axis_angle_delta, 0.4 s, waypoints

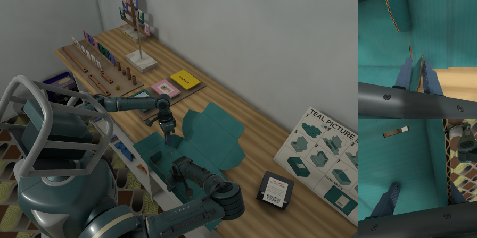R 396 -39 865, 3 22 -98, -100 3 -3, 68. L 495 144 908, -13 -27 -95, 32 90 -30, 20. Base. Camera 11 -520 1941, 44 53 -73, 77 -64 0

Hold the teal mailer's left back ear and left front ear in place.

right position: 0.0 -0.1 -0.8; rotation: 0.39 0.92 -0.04 1.8; gripper: 6.7
left position: 0.1 0.0 0.0; rotation: -0.08 -1.00 -0.02 0.2; gripper: 1.2
base: 0.0 0.0 0.0
